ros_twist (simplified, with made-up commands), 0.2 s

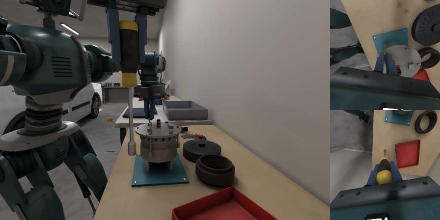R 469 -261 364, -1 1 -100, 76 66 0, 29. L 389 62 182, 0 1 -100, 99 -11 0, 9. Base. Camera 595 -518 327, -24 95 -19, 97 24 0

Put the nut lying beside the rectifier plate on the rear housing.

right_twist: {linear: {x: 0.000, y: 0.000, z: 0.000}, angular: {x: 0.00, y: 0.00, z: 0.00}}
right_gripper: {position: 0.000}
left_twist: {linear: {x: -0.001, y: 0.000, z: -0.038}, angular: {x: 0.00, y: 0.00, z: 0.00}}
left_gripper: {position: 0.000}
cmd_vel: {linear: {x: 0.000, y: 0.000}, angular: {z: 0.00}}
